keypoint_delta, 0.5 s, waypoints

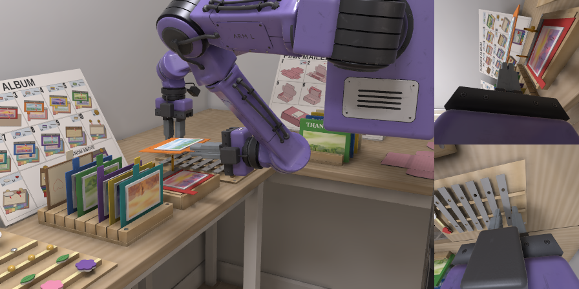R -117 368 1384, 0 100 0, -89 0 46, 24. L -40 304 1074, -89 10 45, 9 100 -5, 1. Base. Camera 400, 0 26 97, 100 -1 0

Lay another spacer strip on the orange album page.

R500500500 L509552496498472503502481501 B500500500
